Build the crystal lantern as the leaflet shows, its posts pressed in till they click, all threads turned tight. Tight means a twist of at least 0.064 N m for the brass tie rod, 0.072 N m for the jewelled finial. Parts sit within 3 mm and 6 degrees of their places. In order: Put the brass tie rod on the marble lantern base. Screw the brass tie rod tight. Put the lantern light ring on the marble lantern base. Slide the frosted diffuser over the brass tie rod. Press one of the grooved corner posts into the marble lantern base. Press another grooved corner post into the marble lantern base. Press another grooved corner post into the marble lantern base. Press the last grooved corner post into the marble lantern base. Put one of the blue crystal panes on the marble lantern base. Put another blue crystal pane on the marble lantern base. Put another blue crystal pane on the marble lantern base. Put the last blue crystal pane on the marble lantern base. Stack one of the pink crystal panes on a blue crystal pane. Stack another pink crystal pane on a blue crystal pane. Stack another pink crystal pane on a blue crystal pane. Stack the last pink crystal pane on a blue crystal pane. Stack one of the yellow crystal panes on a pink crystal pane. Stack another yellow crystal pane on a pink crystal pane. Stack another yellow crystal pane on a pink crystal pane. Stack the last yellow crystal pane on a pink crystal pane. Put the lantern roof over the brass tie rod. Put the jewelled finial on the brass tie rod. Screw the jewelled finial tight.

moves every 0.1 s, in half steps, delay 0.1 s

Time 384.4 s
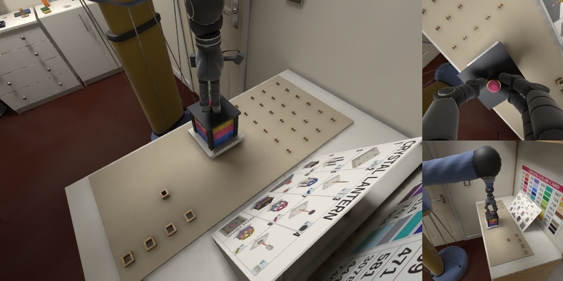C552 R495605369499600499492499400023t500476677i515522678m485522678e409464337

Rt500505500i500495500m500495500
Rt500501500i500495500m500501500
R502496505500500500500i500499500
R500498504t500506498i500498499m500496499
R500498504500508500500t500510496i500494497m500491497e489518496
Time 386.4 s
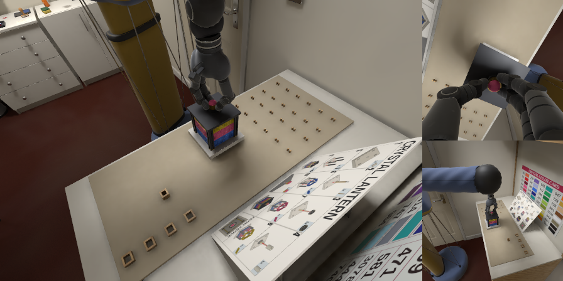C552 R496606367499600500423499564015t500481676i515518677m485519678e403478334

R499496502498600499500
R499496502500600500500e489516500
R499496502500600500500
R499494504499600502500
R499496502499598502500e493514497
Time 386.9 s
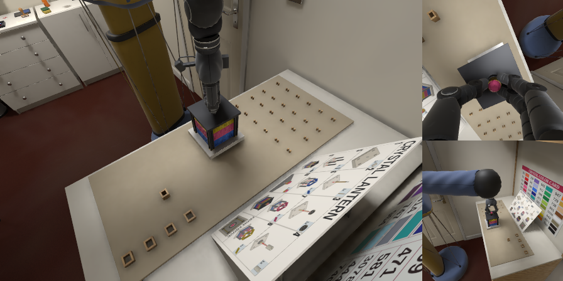C552 R495606367500600500504500600014t500482676i515518677m485519678e401481334

R500496504498600499500
R500494504498600499500e494510500
R499496504498600499500
R501496503500598500500
R500496504500594500500e496498500
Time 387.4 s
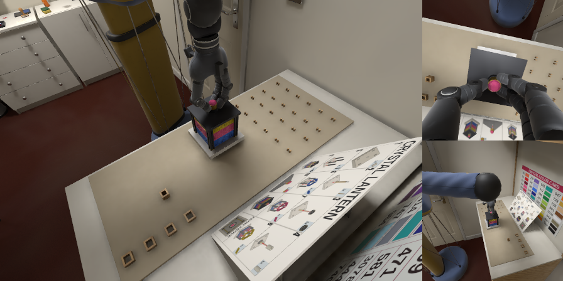C552 R494606368499600500581501559014t500481676i515517677m485518678e400484334

R500496504500582500500e502478501
R501496503498572499500
R501496503498568499500e498498499
R501496503500568500500
R501496503500568500500
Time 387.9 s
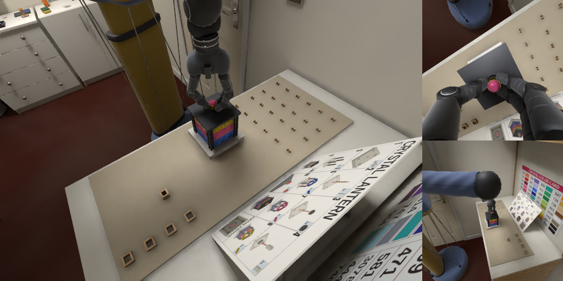C552 R494606368499600500600501493015t500481676i515516677m485520678e401483334

R499496502500568500500t500510496i500494498m500486495
R497496501500570500500i500497499e491506501
R496496500500568500500
R496496500499568502500t500510496i500502500
R496496499499558502500
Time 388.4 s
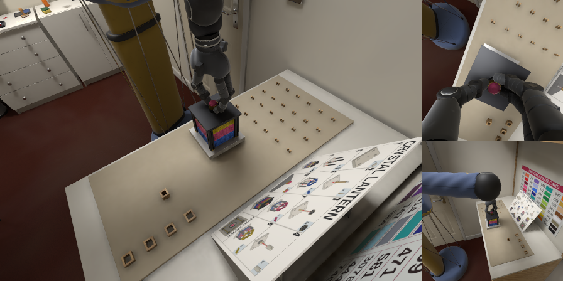C552 R495606369500600500578500438013t500481676i515510675m485523679e401484334

R496498499500534500500i500505502
Rm500481493
hold
R496498500i500501500m500482494
hold
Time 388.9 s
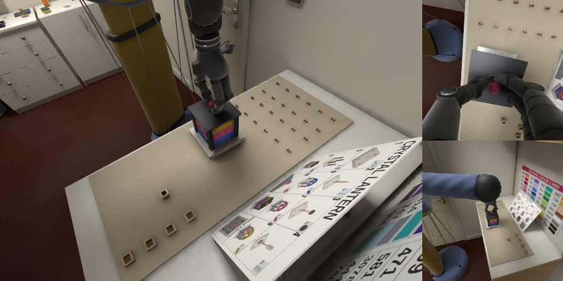C552 R495606369500600500563500423014t500481676i515513677m485522678e400486334

Rt500506498i500499500m500490497
Rt500501499i500500501m500498499
Rt500499500i500501500m500501500
Rt500498500i500503500m500503500
Rt500497500i500504500m500503500
Rt500494500i500510500m500506499
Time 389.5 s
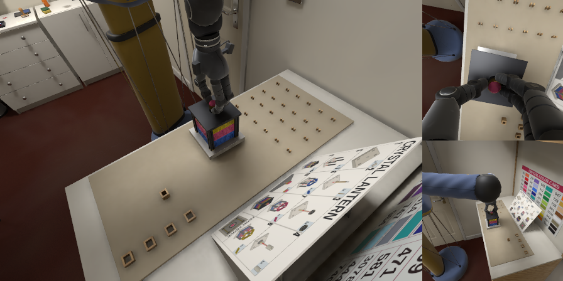C552 R495606369500600500563500422018t500479676i515515677m485524679e400486334

Rt500490500i500516500m500507499
Ri500517500m500505499
Ri500513501m500502500
Ri500503501
R500494504t500492500i500505500m500507500
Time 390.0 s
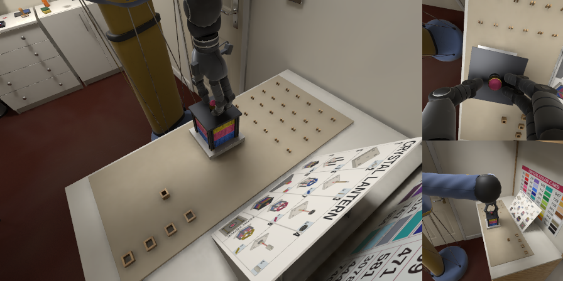C552 R495606368500600500563500422041t500469676i515534678m485531678e400486334

R500484504t500489500i500506500m500510500
R499470504e497474501
R497454503e501446503
R491440505e494446504
R482436508e475460503
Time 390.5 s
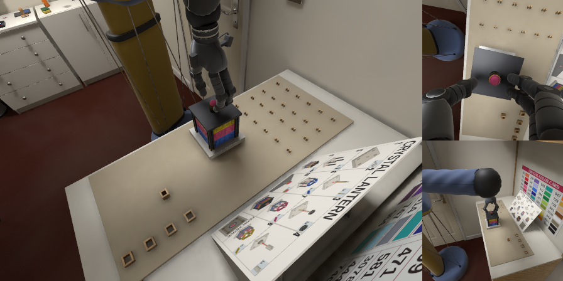C552 R495599368500600500563500422059t500458676i515540678m485540678e400480334

R468436509e464454505
R457434511499500502500e457450504
R452440511e455456506
R457450511e458458507
R468460509e467462506
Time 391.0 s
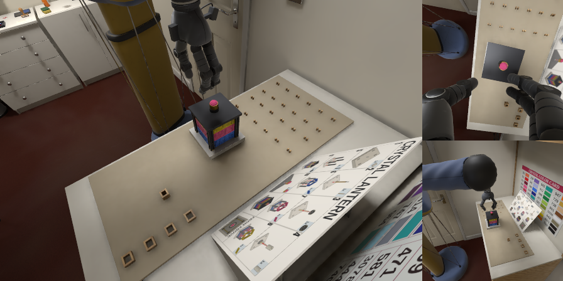C552 R485583370500600499563500423060t500458676i515540678m485540678e390467335

R479472509e477476504
R489484506
R494492504
hold
hold
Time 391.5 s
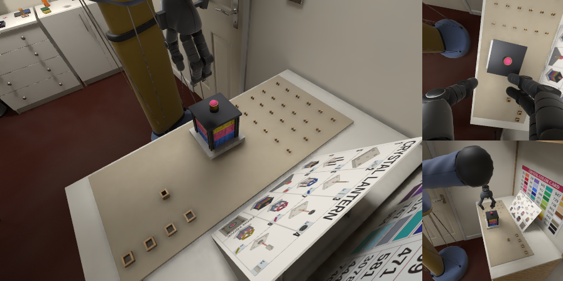C552 R481578371499600500563500422060t500458676i515540678m485540678e386461336

hold
hold
hold
R502498505
hold
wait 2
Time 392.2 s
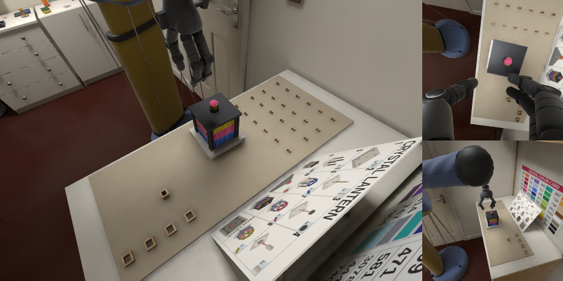C552 R481579371499600500563500423060t500458676i515540678m485540678e386461336

hold
hold
hold
hold
hold
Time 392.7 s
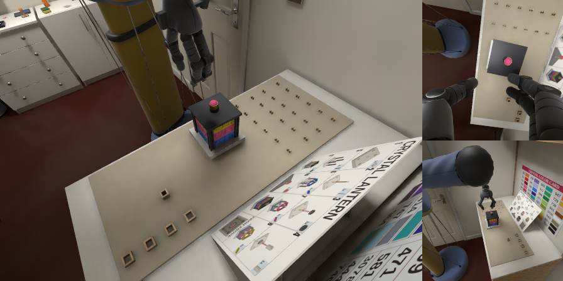C552 R481579371499600500563500423060t500458676i515540678m485540678e386461336

hold
hold
hold
hold
hold
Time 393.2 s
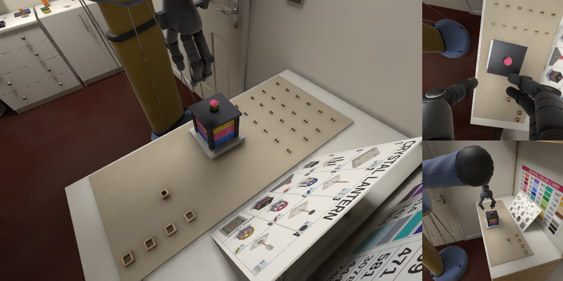C552 R481579371499600500563500423060t500458676i515540678m485540678e386461336

done
